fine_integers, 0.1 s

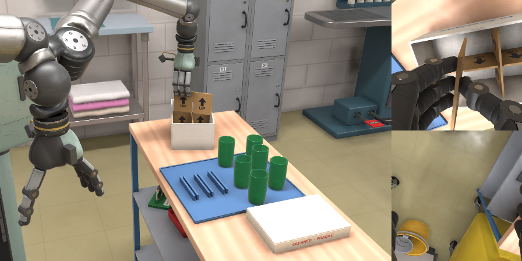R 409 -36 1052, 0 0 -100, 0 100 0, 126, tips 0 -75 145, 23 74 147, 0 74 147, -23 74 147. L -4 763 935, 6 -10 -99, -47 88 -12, 0, tips 0 9 144, 23 -6 147, 0 -6 146, -23 -7 146. Base. Camera 1080 -439 1569, -58 69 -44, 75 66 3
40919,-3599,105224,-4,-31391,24,12610,0,-7530,14509,2303,7363,14674,0,7363,14674,-2303,7363,14674,-354,76336,93521,-7503,30150,-1778,0,0,902,14414,2303,-597,14677,0,-642,14615,-2303,-691,14585,0,0,0

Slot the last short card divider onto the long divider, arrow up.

40927,-3570,105227,-3,-31402,14,12610,0,-7528,14510,2303,7360,14675,0,7360,14675,-2303,7360,14675,-395,76284,92403,-7898,30047,-1785,0,0,-1550,12872,2303,921,13936,0,710,13940,-2303,545,13984,9,13,-1
